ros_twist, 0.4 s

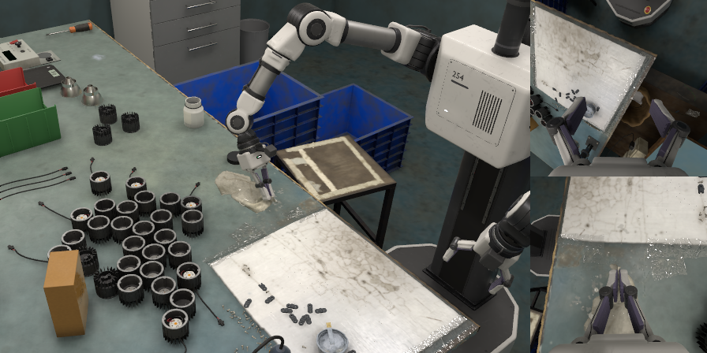R 604 -260 62, -5 57 -82, 100 9 0, 2. L 538 325 210, 0 -34 -94, -34 88 -32, 96. Camera 1404 721 1060, -50 -63 -59, -80 60 4

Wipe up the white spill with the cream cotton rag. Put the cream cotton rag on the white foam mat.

right_twist: {linear: {x: -0.021, y: -0.086, z: 0.118}, angular: {x: 0.04, y: 0.00, z: -0.01}}
right_gripper: {position: 0.001}
left_twist: {linear: {x: 0.000, y: 0.000, z: 0.000}, angular: {x: 0.00, y: 0.00, z: 0.00}}
left_gripper: {position: 0.096}
